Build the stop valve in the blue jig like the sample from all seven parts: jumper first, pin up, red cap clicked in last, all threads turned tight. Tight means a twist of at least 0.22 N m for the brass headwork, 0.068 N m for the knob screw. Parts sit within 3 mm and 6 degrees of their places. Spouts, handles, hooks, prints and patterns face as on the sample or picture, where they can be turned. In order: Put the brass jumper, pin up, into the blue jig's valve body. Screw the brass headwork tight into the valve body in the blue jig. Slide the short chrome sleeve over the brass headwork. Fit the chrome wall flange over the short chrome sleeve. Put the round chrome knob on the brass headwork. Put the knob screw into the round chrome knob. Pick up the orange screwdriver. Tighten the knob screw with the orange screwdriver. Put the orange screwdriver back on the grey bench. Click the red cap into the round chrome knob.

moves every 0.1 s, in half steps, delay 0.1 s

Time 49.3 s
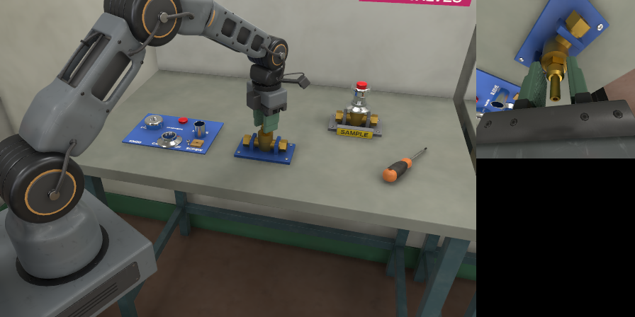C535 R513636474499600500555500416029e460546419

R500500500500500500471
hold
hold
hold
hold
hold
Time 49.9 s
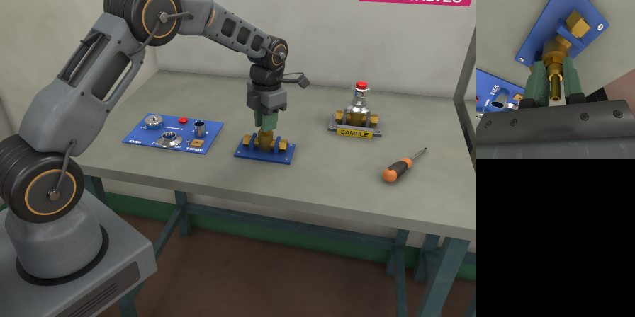C535 R513636474499600500555500416020e460546419

R500500500500524500500
R500500500500564500500
R499500498500594500500
R499500498498604501500
R499500498498606501500
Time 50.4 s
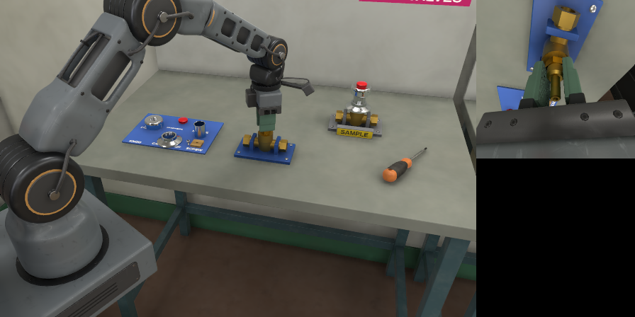C535 R513636474500600500488500401020e460546419

R500500497500606500500
R500500497500606500500
R499500498500606500500
R499500498500606500500
R499500498501606502500
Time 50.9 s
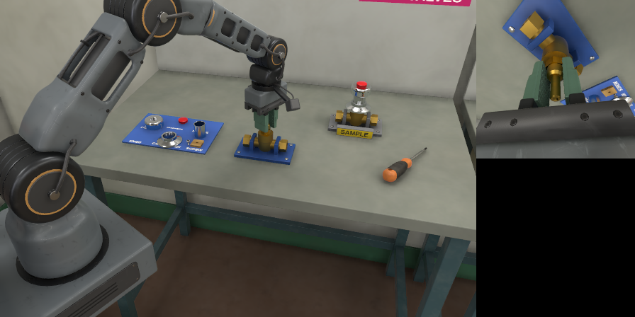C535 R513636474500600499416500446020e460546420

R499500498501606502500
R499500498500606500500
R499500498500606500500
R499500498500606500500
R499500498500606500500
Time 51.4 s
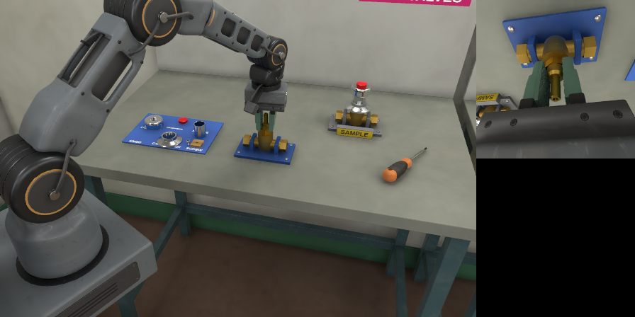C535 R513636474500600499408500539020e460546420

R499500498501606502500
R499500498501606502500
R499500498500606500500
R500500500500492500500
hold
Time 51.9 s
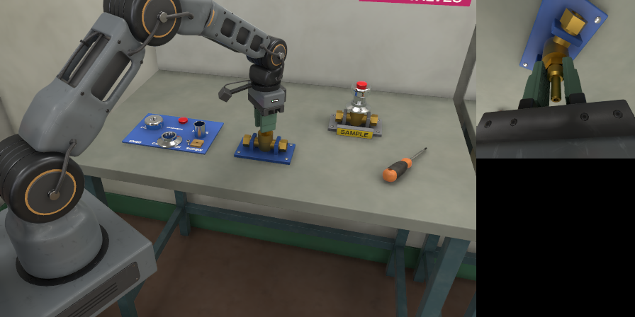C535 R513636474499600500451500587020e460546419

hold
hold
hold
R500500500500514500500
R500500500500532500500
R500500500500542500500
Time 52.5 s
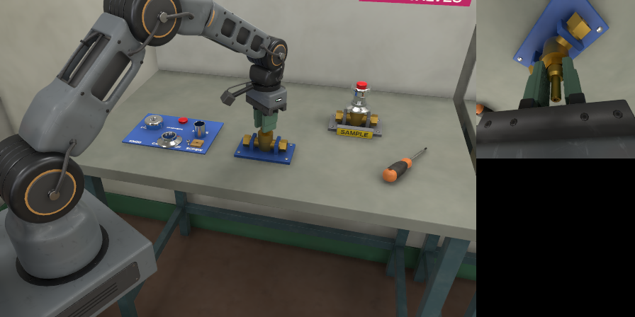C535 R513636474499600500447500585020e460546419

R500500500500540500500
R500500500500526500500
hold
hold
R500500500500502500512
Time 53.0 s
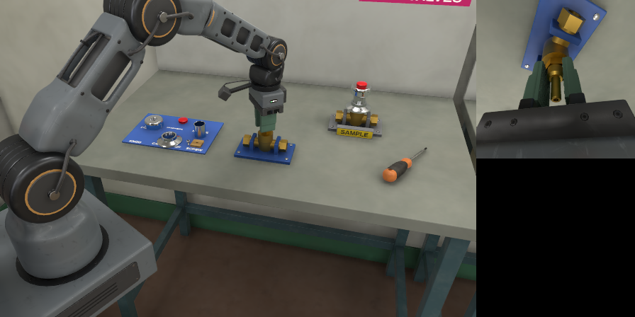C535 R513636474499600500467500594020e460546419

hold
hold
hold
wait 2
R500492500
R500482500
